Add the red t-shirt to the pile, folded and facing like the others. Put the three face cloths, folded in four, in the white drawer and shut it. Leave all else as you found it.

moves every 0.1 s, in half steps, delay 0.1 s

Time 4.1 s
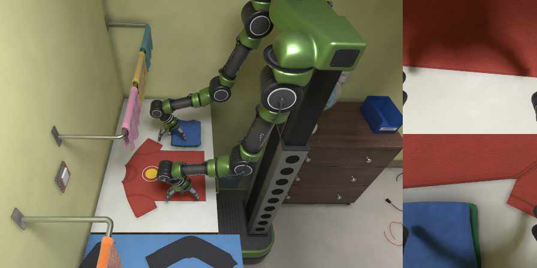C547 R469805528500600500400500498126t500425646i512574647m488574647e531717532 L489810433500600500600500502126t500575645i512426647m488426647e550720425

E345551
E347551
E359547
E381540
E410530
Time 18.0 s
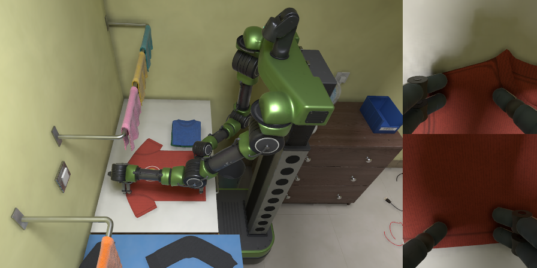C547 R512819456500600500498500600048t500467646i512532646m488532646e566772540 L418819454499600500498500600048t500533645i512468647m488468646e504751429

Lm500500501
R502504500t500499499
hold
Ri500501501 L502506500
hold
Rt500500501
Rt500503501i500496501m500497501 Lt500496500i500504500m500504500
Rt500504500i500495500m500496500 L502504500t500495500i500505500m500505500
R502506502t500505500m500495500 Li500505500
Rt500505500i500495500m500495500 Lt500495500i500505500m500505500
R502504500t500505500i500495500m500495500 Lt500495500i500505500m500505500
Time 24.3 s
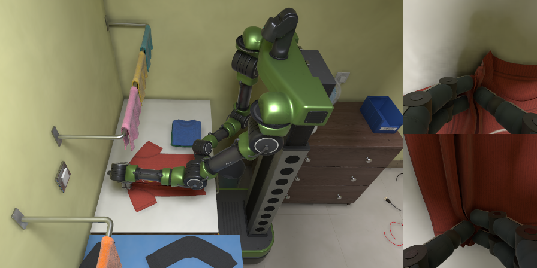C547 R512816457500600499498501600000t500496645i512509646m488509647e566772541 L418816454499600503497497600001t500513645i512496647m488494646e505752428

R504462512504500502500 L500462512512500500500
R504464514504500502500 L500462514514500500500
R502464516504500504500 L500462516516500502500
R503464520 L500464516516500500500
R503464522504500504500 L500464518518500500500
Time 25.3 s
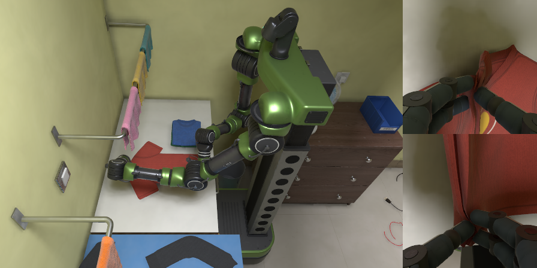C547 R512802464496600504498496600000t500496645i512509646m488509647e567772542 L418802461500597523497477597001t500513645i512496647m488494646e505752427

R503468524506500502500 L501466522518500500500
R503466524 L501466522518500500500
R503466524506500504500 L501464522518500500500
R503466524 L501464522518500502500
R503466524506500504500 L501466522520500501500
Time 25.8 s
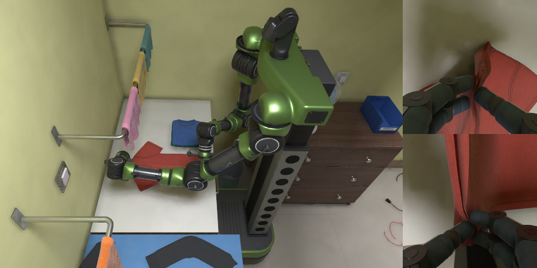C547 R512795469495600507498493600000t500496645i512509646m488509647e568772542 L417795466500594534497466594001t500513645i512496647m488494646e505752426

R503466522 L501466520520500501500
R503466522506500504500 L501466520520500501500
R501466522 L501466520520500501500
R501466522506498502500 L501468522520500499500
R503468522506498502500 L503470520520500499500
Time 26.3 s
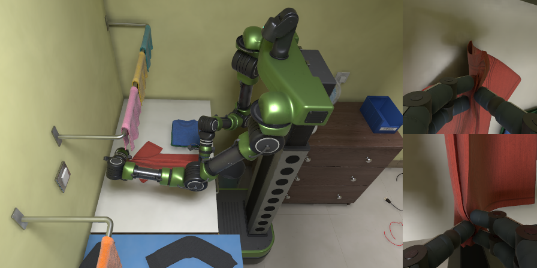C547 R512788474492599510498490599000t500496645i512509646m488509647e567772542 L417788471499588548498452588001t500513645i512496647m488495646e505752426

R503472520506500502500 L500472518518500500500
R502478516504500502500 L502476514514500502500
R502484510 L502482512510500502500
R502490506502500502500
L502494504504500500500
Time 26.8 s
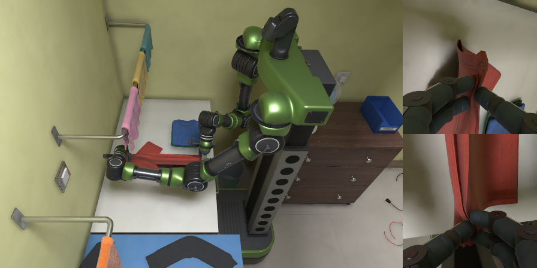C547 R512783477491599513497487599000t500496645i512509646m488509647e567772541 L417783474498583556498444583000t500513645i512496647m488495646e505752426

hold
hold
hold
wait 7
R502502498 L502500498
R502504494502500500500 L502504494
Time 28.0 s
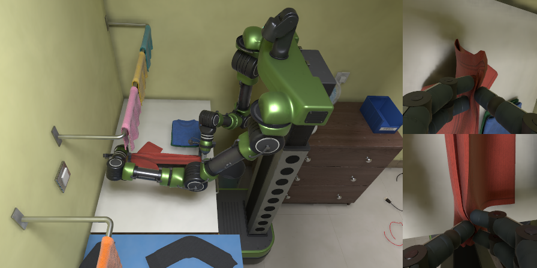C547 R512783478491599514498486599000t500496645i512509646m488509647e567772540 L417783475499582557498443582000t500513645i512496647m488495646e505752426

R504510486 L502508488
R503512480 L502512482
R503518476504500500500 L501516476
R503520472 L501518472
R503522470504500500500 L501520470
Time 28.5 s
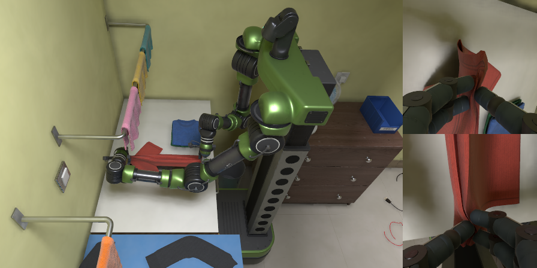C547 R512786474491598516498484599000t500496645i512509646m488509647e565772539 L417785471499582557498443582000t500513645i512496647m488495646e505752424

R503524470504500500500 L501520472
R503524470 L501522472
R503524472504500500500 L503522472
R503526472 L503522472498500502500
R503526472504500498500 L503524472
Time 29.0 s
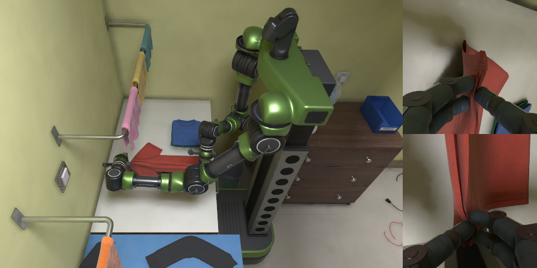C547 R512791468491598519498481598000t500496645i512509646m488509647e563772537 L417790465499582557498443582000t500513645i512496647m488495646e505752422

R503526472 L501526474498500500500
R501526474 L501526474498500500500
R501526474502500500500 L501524474
R503526474502500500500 L503526474498500500500
R503528474504500500500 L503526474
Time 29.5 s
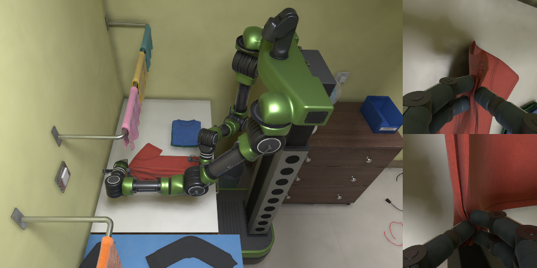C547 R512796463492598520498480598000t500496645i512509646m488509647e561772535 L417795460498583556498444583000t500513645i512496647m488495646e505752420

R503528474 L503526474498502500500
R503528472504500500500 L501524474
R503526474 L501524474498500500500
R503526472502500500500 L501524474
R503526474502500500500 L501526474498500500500
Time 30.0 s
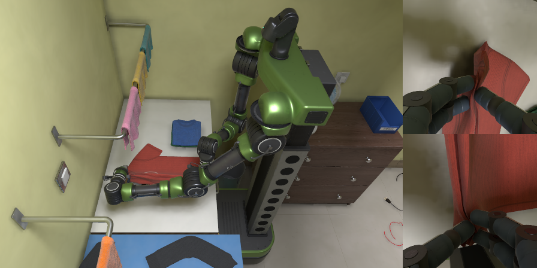C547 R513801457492597523498477597000t500496645i512509646m488509647e559772531 L417801455499583556498444583000t500513645i512496647m488495646e504751418

R503526474504500498500 L503524472496500500500
R503526474 L503524472
R503526472 L503524472496500500500
R503526472 L501524474
R503526472502500500500 L501522474496500500500
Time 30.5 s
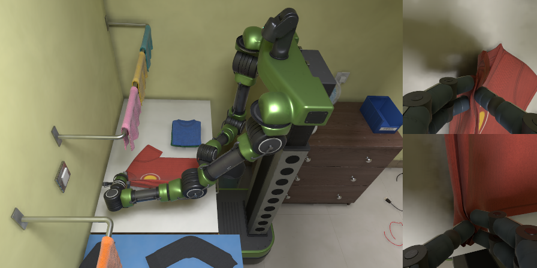C547 R513808451493597525497475597000t500496645i512509646m488509647e557772527 L418807448499584554498446584000t500513645i512496647m488495646e502749415

R501524472 L501522474
R503524472 L503522472496500500500
R503526472502500498500 L503522472
R503526472 L503522474496500500500
R503524474 L503520474
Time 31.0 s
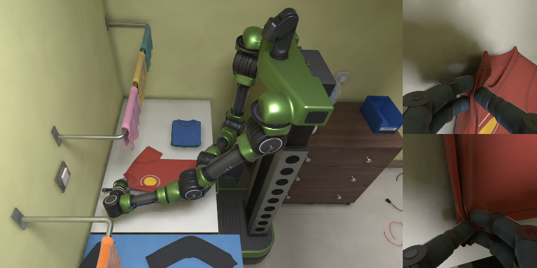C547 R513812446493596526497473596000t500496645i512509646m488509647e555772524 L418811443499585552498448585000t500513645i512496647m488495646e500748413

R503522476 L501520476
R503518478502500500500 L501518478496500500500
R502516482 L502514482
R502512486 L502508488
L502502492
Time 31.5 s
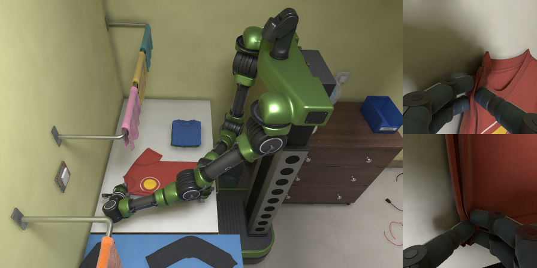C547 R513817441494596528497472596000t500496645i512509646m488509647e553771519 L418816438499586550498450586000t500513645i512496647m488495646e498744411

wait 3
L502498502
hold
hold
Rt500527482i500478488m500477487 Lt500471483i500523486m500520489
Rt500508493i500493495m500492494 Lt500487493i500506495m500504496
Rt500486500i500511499m500511499 Lt500507499i500485499m500486500
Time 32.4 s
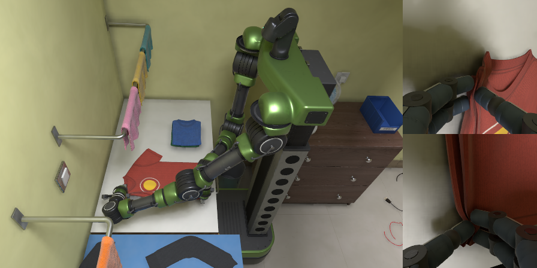C547 R513817440494596528497472596000t500496644i512509646m488509646e553771519 L418816437499587550498450587001t500513645i512496647m488494646e497744410

Rt500477501i500517500m500517500 Lt500514501i500479500m500480501
Rt500475502i500518501m500519501 Lt500517501i500478500m500480501
Rt500486501i500510501m500511501 Lt500510501i500487501m500489501
Rt500496500m500503500 Lt500503500i500495500m500497500
Rt500501500 Li500500501
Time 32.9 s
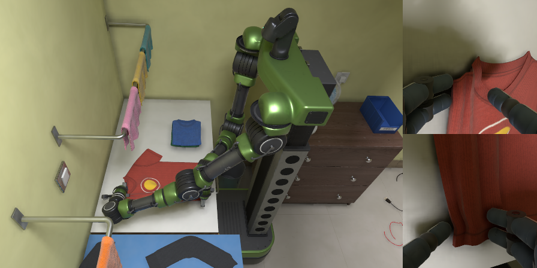C547 R513817440494596528497472596036t500473645i512526646m488526646e553771519 L418816437499587550498450586036t500527645i512474647m488474646e497744410

Ri500499500 Li500501500
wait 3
R502498502498500500500 L504496500
R502496500496500500500 L504494498
R502492500494500500500 L504492494
R502488500490502500500 L506488492
R500484502488502498500 L506482490498500502500
R500480504484500496500 L508478490
